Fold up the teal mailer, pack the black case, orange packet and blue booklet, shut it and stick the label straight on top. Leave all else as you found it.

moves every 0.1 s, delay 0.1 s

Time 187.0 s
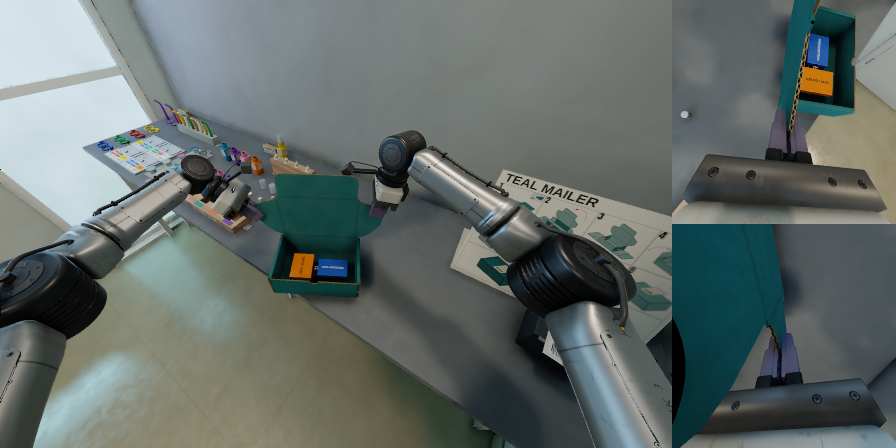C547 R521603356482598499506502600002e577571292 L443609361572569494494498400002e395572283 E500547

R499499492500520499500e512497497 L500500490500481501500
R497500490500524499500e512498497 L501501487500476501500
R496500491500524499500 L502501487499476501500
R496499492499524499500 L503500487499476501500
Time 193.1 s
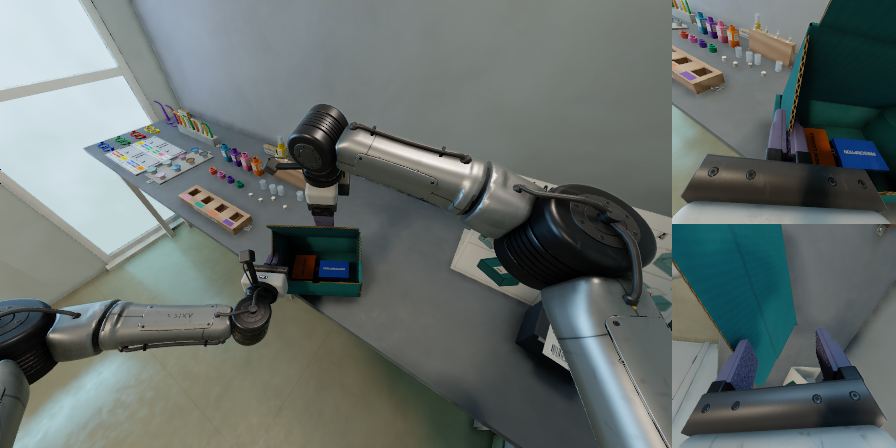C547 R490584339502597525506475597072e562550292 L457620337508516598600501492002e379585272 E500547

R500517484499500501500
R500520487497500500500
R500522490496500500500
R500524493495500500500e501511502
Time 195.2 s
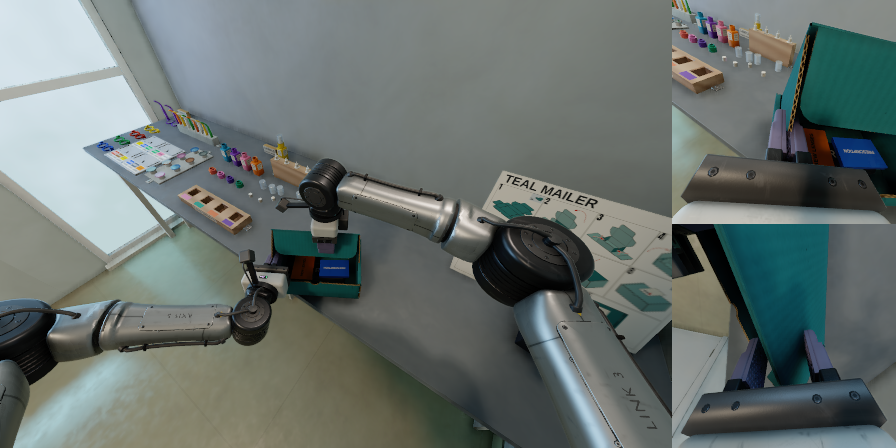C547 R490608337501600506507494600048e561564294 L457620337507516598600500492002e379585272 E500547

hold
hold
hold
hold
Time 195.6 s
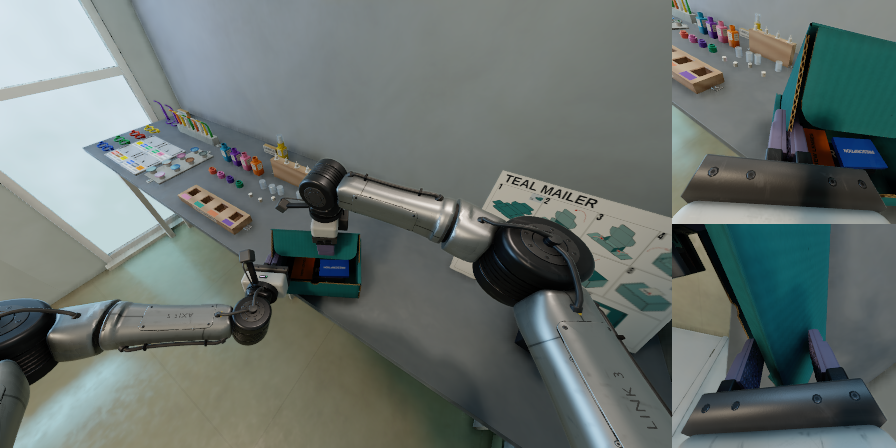C547 R490608337501600506506494600057e561564294 L457620337507516598600500492002e379585272 E500547

L500500500500500500500
hold
hold
hold
L500500500500500500518
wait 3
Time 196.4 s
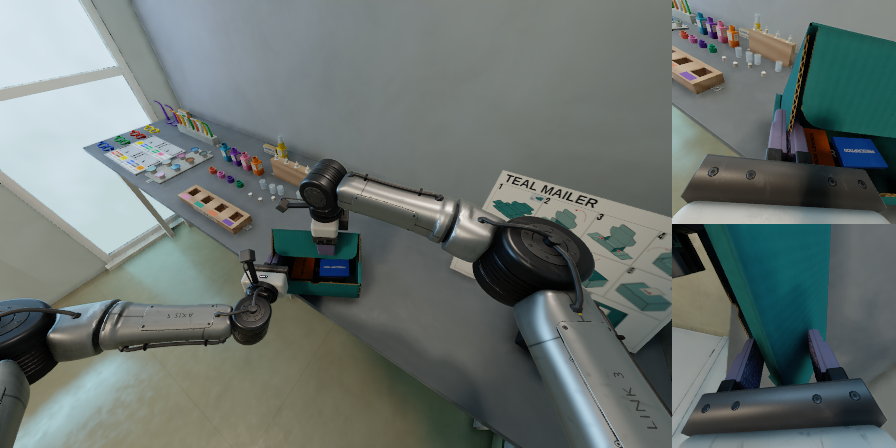C547 R490609337501600506506494600057e561564294 L457620337508516598600501492006e379585272 E500547

hold
hold
hold
hold
L499499492499499500500
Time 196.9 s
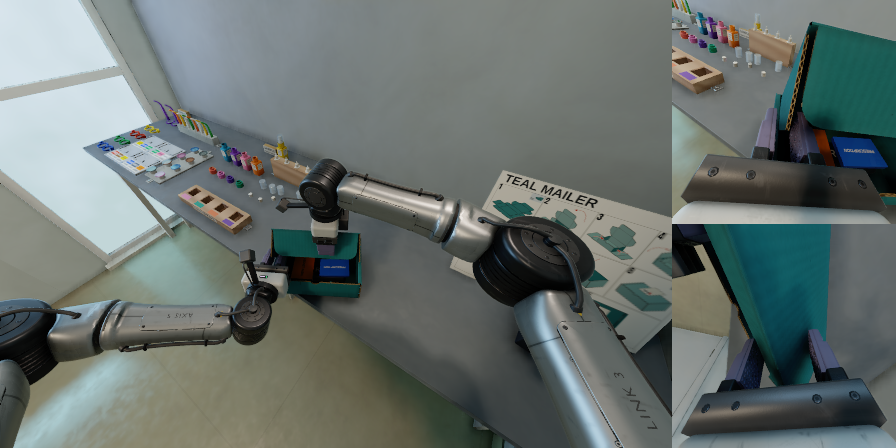C547 R490608337501600506506494600057e561564294 L457620337507516598600501492020e379585272 E500547

L497496472498499499500
R500503498503500500500 L495494464499500503510e489498491
R499509494510500499500 L493494477502501513500e493491496
R499513492516500499500 L493493494504502520500e498485501
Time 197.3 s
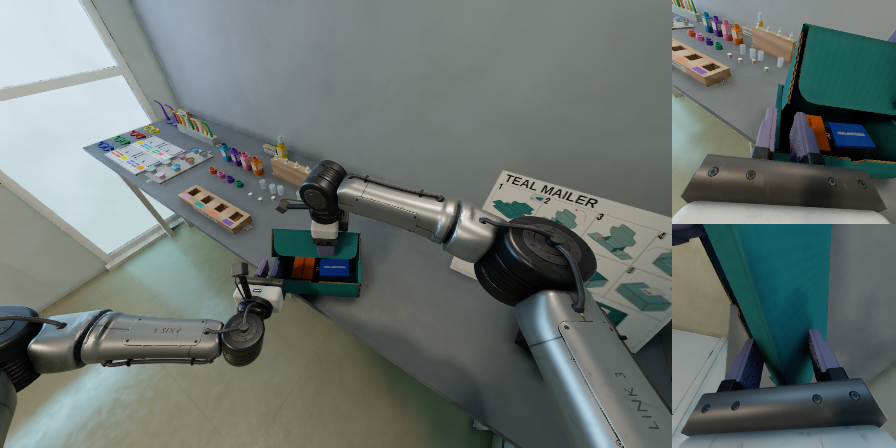C547 R490610336501599513506487599057e563564294 L455618326506517598599508492020e376584269 E500547

R499515491518500499500 L493492501504502523500
R499517491518500499500 L493492500504502523500
R499518491517500499500 L493493499503502523500
R500518492517500499500 L494493500503502523500e500484502
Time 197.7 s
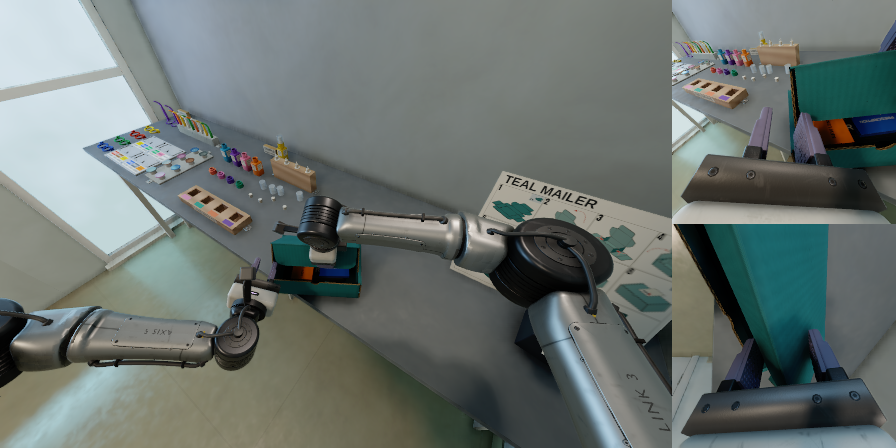C547 R490616333502592539506461592057e567565293 L452615326504513599590542491030e375578270 E500547

R500519494518500498500 L494492501504502523500e500483502
R499517494512500499515 L493492500504502522500e500483501
R499512493500500500500 L493493500504502522500
R499508492488500501500 L494493500504502523500
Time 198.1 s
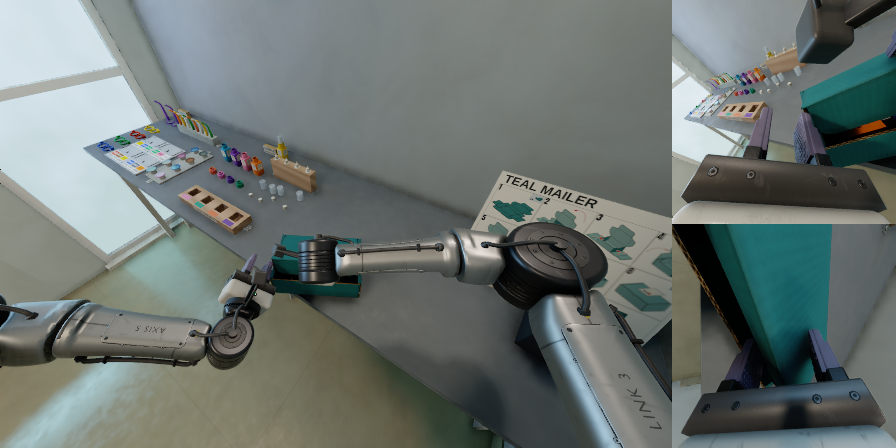C547 R489622330504584554505446584058e567567293 L449612326504509600574567491030e375573270 E500547

R499505491480500502500 L494493500503501523500e495497496
R499505491476500502500 L493492500503501523500e492501494
R500504492476500502500 L493493499503502522500e491502492
R500506493477500501500 L494493499504503522500
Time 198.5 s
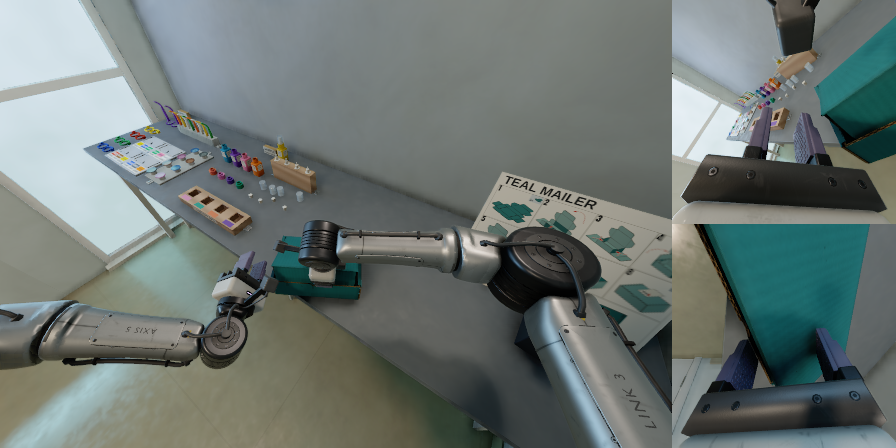C547 R489624327501597524507476597072e567570293 L446609326504505600543590494030e372571267 E500547

R500508495479500501500 L494493499504502523500e492497493
R500511496484500501500 L494493499504502523500e492499492
R500513497490500501500 L494493499504502523500e491501491
R500511498 L494493499503502519500e492500491
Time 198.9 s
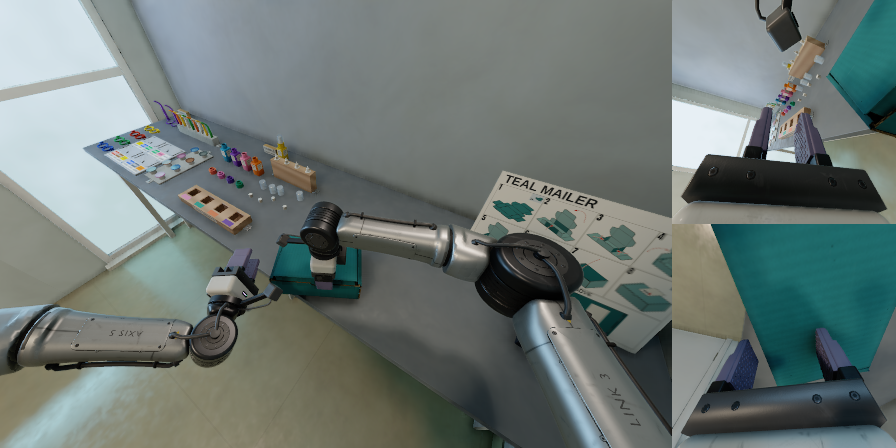C547 R489627326500600502507498600072e565574294 L444605326506501600509600499030e369569264 E500547

R500507499 L497497500501501510500e496502495
hold
R500502499499500500500
L500500499
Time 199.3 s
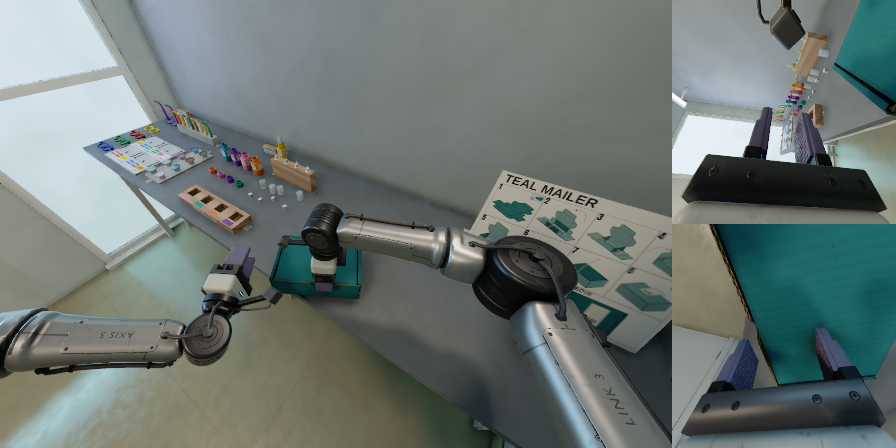C547 R489628326500600501507499600072e564575294 L443604326507500600500600500030e368570263 E500547

R500496499
R500481498
R500469491499501500500e503481500 Le501500500
R499473478500504500500e508483499
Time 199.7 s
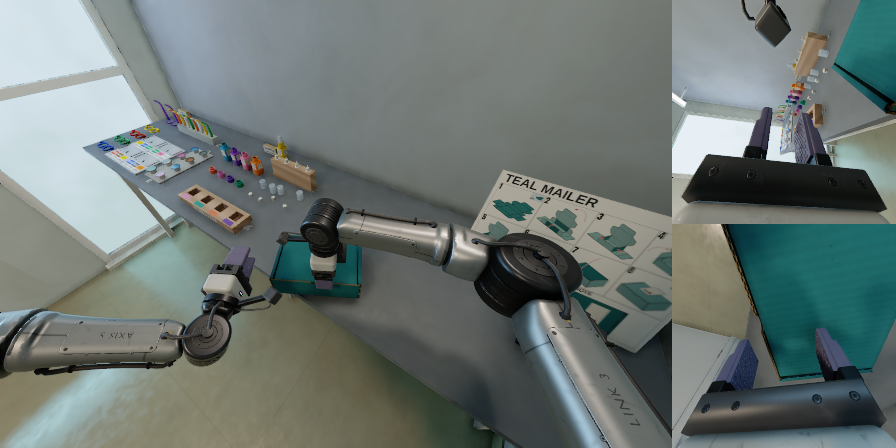C547 R489621324500600500507500600072e565571294 L443604326507500600500600500030e368570263 E500547

R498484463500507500500e509490499
R498494450500509500500e511493498
R497498443500510500500
R497499441499510500500
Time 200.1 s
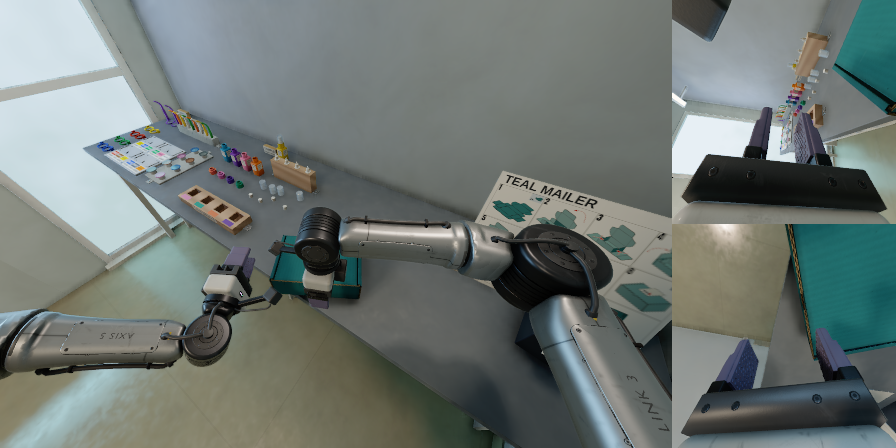C547 R488616307500600501518499598072e568567293 L443604326507500600500600500030e368569263 E500547

R496497442499510500500
R497498442499511500500
R497498441500511500500
R496499440500510500500
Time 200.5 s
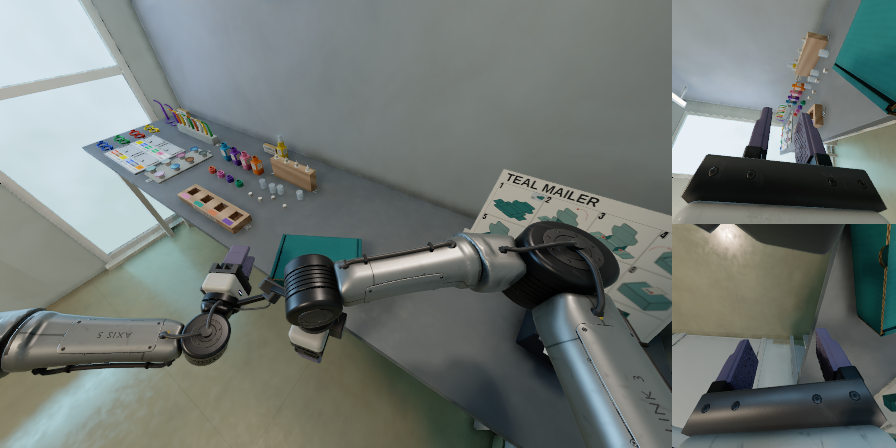C547 R487614279500600501535499594072e568566293 L443603326507500600500600500030e367569262 E500547

R496499440499510500500
R496498441499510500500e473495502
R497499450499509500500e475495502
R498500473
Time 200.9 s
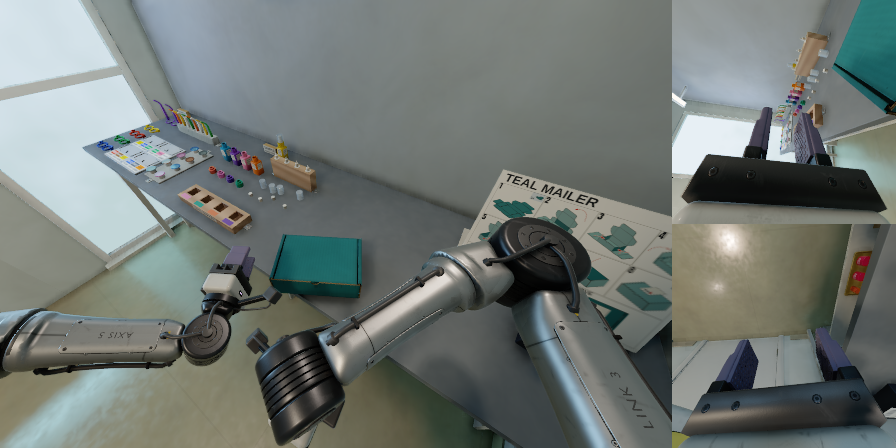C547 R486615255500600501548499588072e558565294 L443604326507500600500600500030e368570263 E500547

R499500492
hold
R500500500500500500500
R500501500
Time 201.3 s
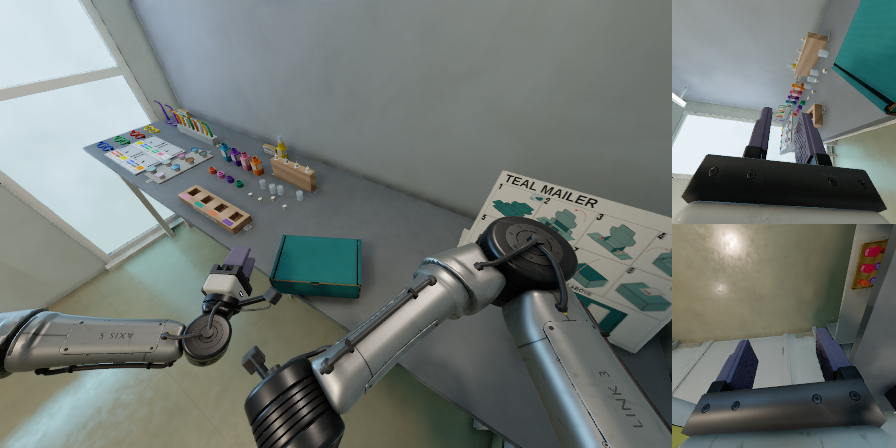C547 R486615253500600500549500587072e556565294 L443604326507500600500600500030e368570263 E500547

hold
hold
hold
B500500495
B500500486
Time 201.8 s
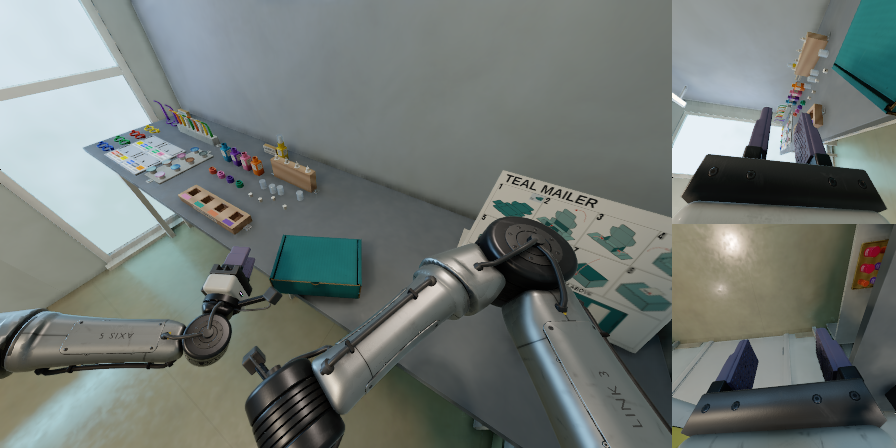C547 R486615253500600500549500587072e557565294 L443604326507500600500600500030e368570263 E500547

B500500473
B500500461
B500500451
B500500442
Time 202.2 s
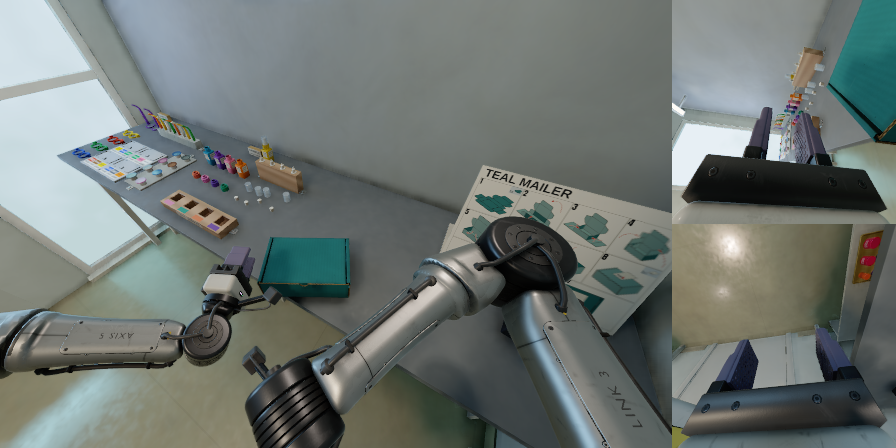C547 R486615253500600500549500587072e559565293 L443604326507500600500600500030e369570265 E500547

B500500434
B500500428
B500500424
B500500423
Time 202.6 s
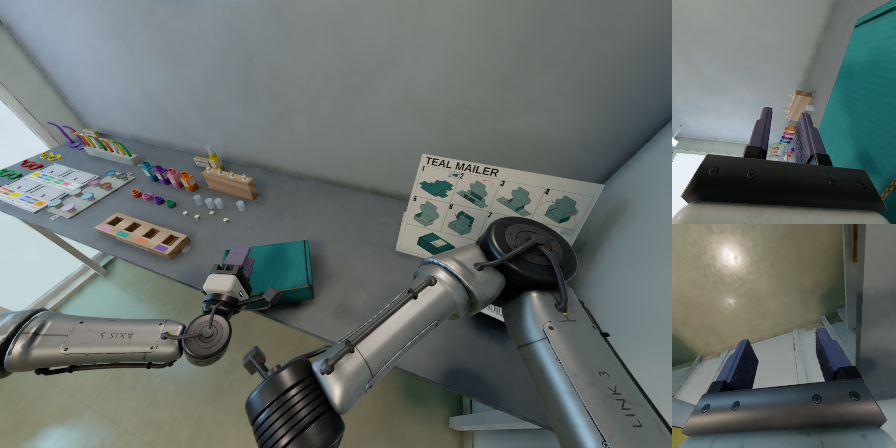C547 R486615253500600500549500587072e556565294 L443604326507500600500600500030e368570263 E500547

B500500423
B500500425
B500500429
B500500435
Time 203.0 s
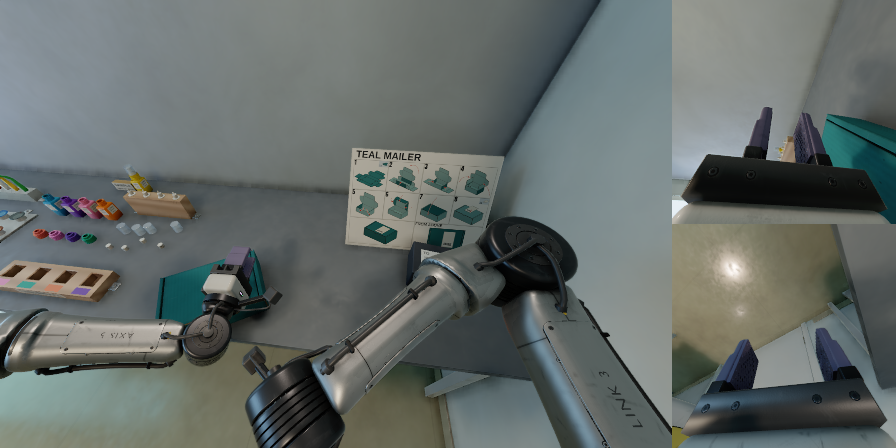C547 R486615253500600500549500587072e556565294 L443604326507500600500600500030e368570263 E500547

B500500443
B500500452
B500500462
B500500474
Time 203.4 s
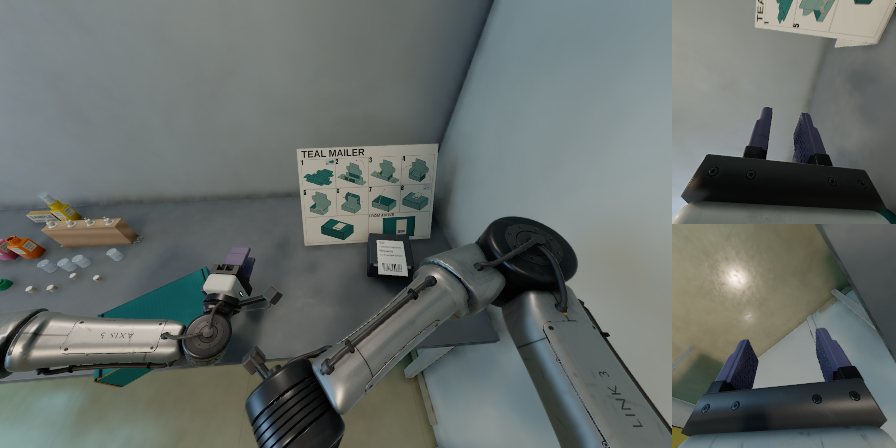C547 R486615253500600500549500587072e558565293 L443604326507500600500600500030e368570264 E500547

B500500486
hold
hold
hold
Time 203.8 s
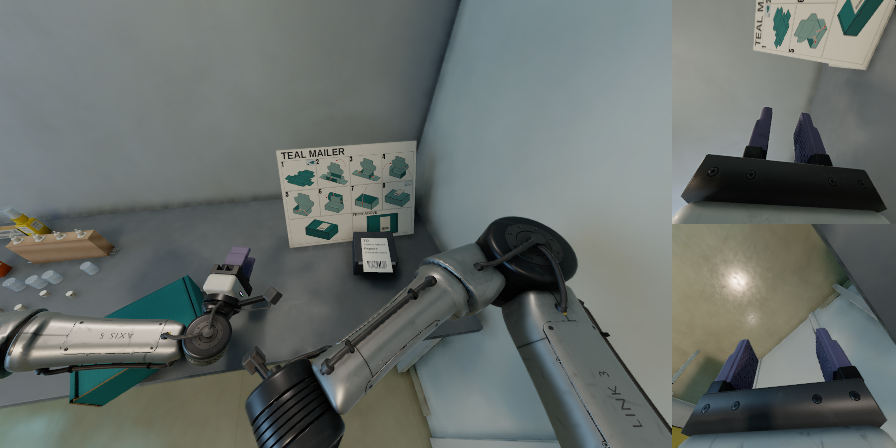C547 R486615253500600500549500587072e556565294 L443604326507500600500600500030e368570263 E500547

hold
hold
L524502504500506500500
L548504508500511500500e526502527
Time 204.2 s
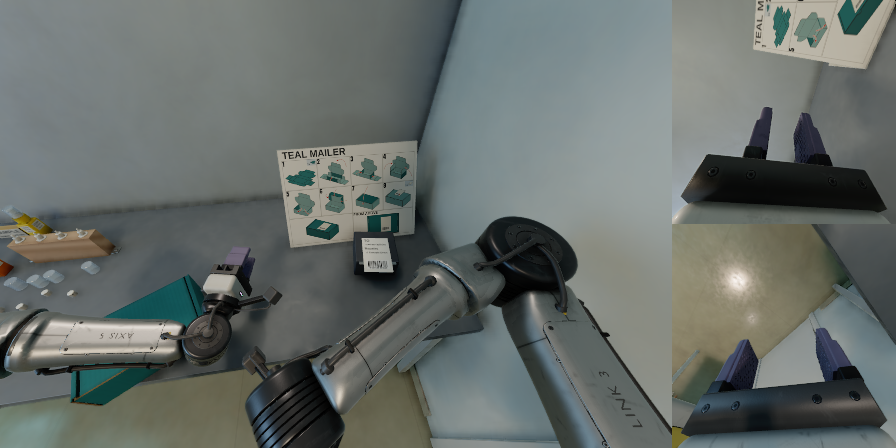C547 R486615253500600500549500587072e556565294 L444604326508500600500600500030e370570265 E500547

L559504511500513500500e534502532
L560504510500514500500e535501530
L557505509500514500500e535500527
L556505507500514500500e535501524
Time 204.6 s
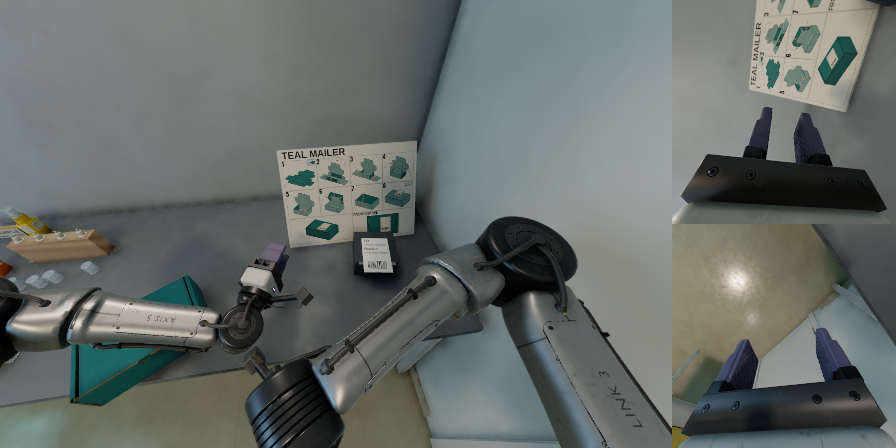C547 R486615253500600500549500587072e556565294 L466606330525500597500600500030e381571275 E500547

L556506504500514500500e535505520
L555507500500513500500e535507518
L552510494500508500500e540509518
L550513488e544515517
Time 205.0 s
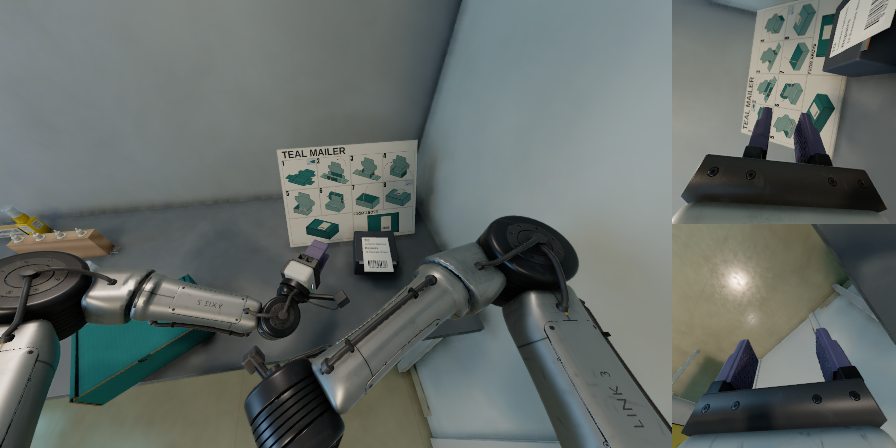C547 R486614253500600500549500587072e556565294 L490608332544500590500600500030e396572284 E500547

L549515482e547518515
L549516478e547519512
L548517477e548522508
L543515478e544522504
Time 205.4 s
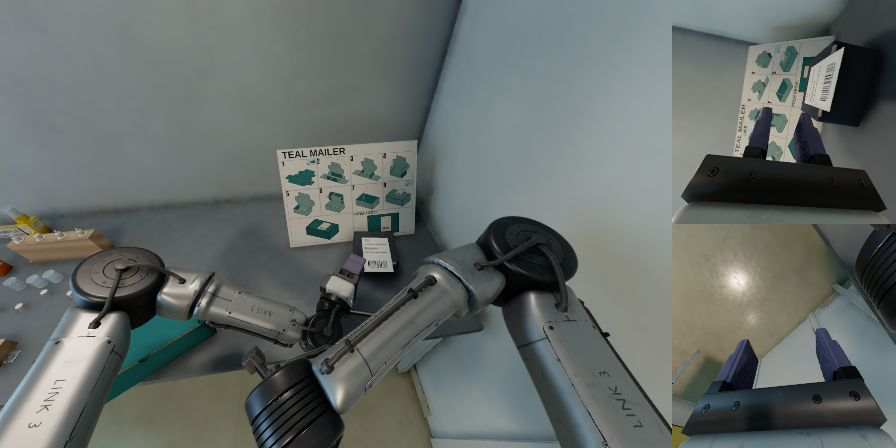C547 R486614253500600500549500587072e556565294 L512614325546500589500600500030e417579291 E500547

L527510486e528512502
Le511505500
hold
L498500501
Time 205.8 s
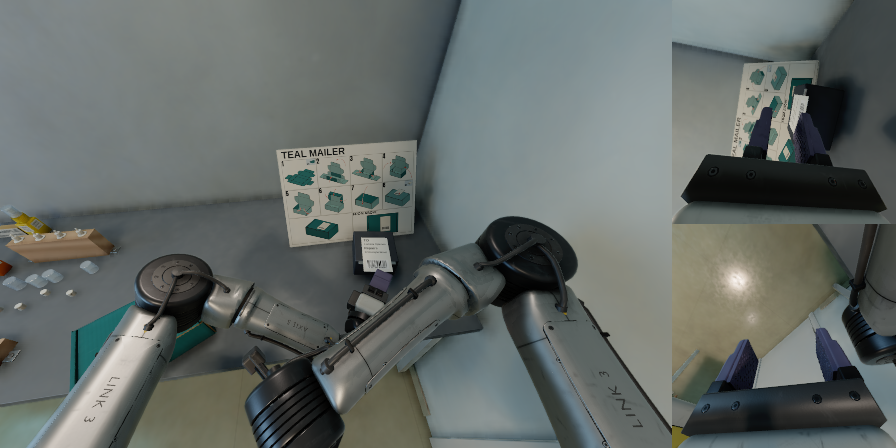C547 R486615253500600500549500587072e556565294 L524619319546500589500600500030e429586292 E500547

hold
hold
hold
L500500500
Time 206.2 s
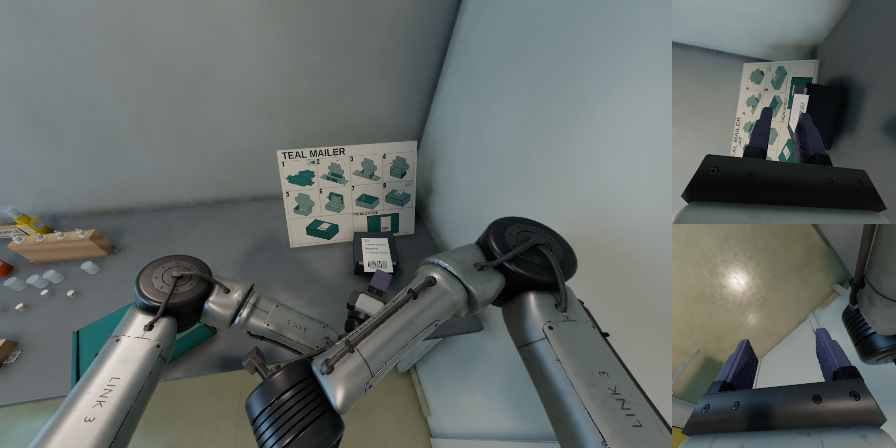C547 R486615253500600500549500587072e556565294 L524619319546500589500600500030e429586292 E500547

hold
hold
L501511503
L500521507
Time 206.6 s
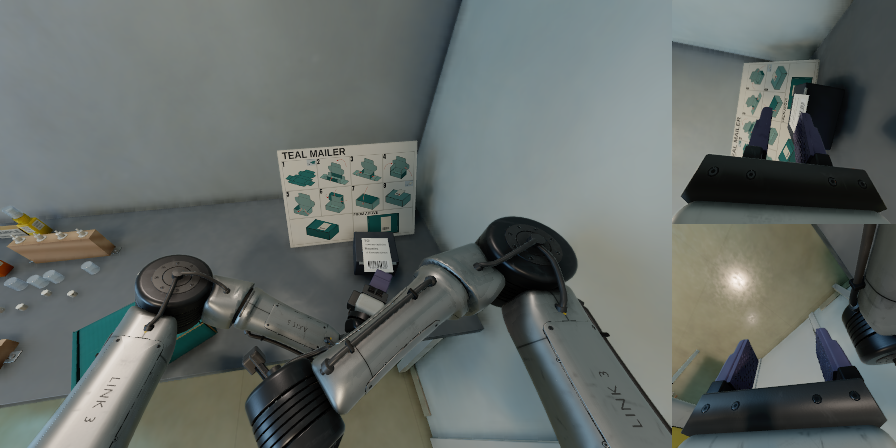C547 R486615253500600500549500587072e556565294 L524619320546500589500600500030e429587292 E500547

L500521511
L500515514500500500488e502505499
L500508517e502500500
L500504518e502497501
